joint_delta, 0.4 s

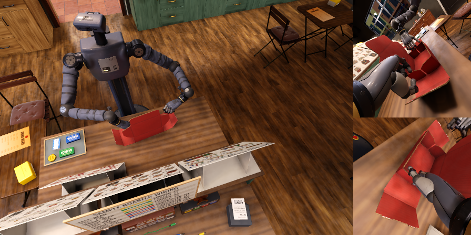R joints 56 24 -70 93 65 -77 -34, 488 -33 66, 12 -29 -95, -5 95 -30, 0, tips 64 95 79, 23 80 105, 5 84 111, -13 78 106, -32 69 91. L joints 9 51 -3 88 110 -81 -87, 458 323 104, 18 -37 -91, -10 92 -39, 10, tips 17 -29 106, 18 -65 108, 6 -44 73, -10 -40 66, -22 -39 59. Torso joints 728. Base. Camera 1353 107 1382, -54 17 -82, 31 95 -1

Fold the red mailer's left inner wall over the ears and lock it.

R502487487472496486500500t500500500i501501500m500500500r499504501l499500501 L508486531371594403436499t500500500i500501500m500501501r500500500l500500500 B500500500
